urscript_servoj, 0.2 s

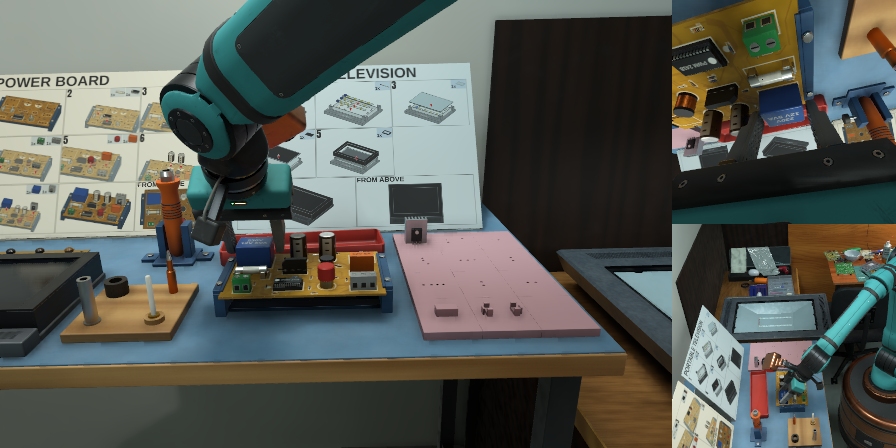R joints -35 3 111 -32 45 61, 673 324 52, 54 -7 -84, 14 99 0, 51. Camera 59 294 283, 94 -12 -33, -13 -99 -2
servoj([-0.6063, 0.0490, 1.9381, -0.5536, 0.7812, 1.0678])
rq_move(136)

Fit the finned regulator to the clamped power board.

servoj([-0.6065, 0.0452, 1.9339, -0.5500, 0.7880, 1.0625])
rq_move(119)
